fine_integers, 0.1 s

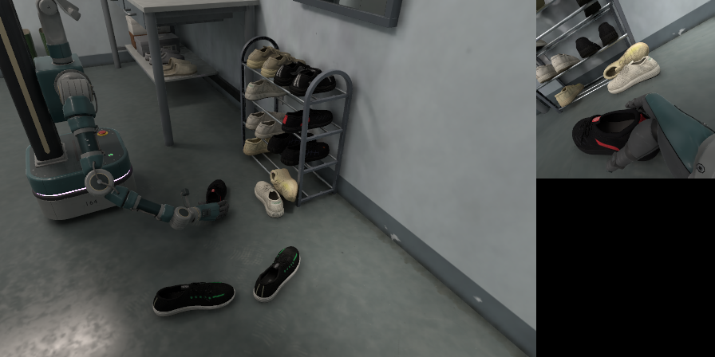R 471 -393 45, 43 79 -43, 88 -47 2, 96, tips 15 -13 123, 21 103 125, 4 107 125, -13 107 121, -28 104 102. Base. Camera 50 -1608 1057, 41 71 -57, 87 -49 2
47125,-39300,4525,-19474,-11800,-12489,9600,1484,-1250,12287,2121,10335,12502,403,10651,12525,-1257,10735,12130,-2826,10415,10237,0,0,0

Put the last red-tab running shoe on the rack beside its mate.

47120,-39330,4535,-19476,-11803,-12488,9600,1638,-391,12341,2118,10582,12398,400,9943,12526,-1261,10233,12182,-2828,9866,10495,2,-4,0
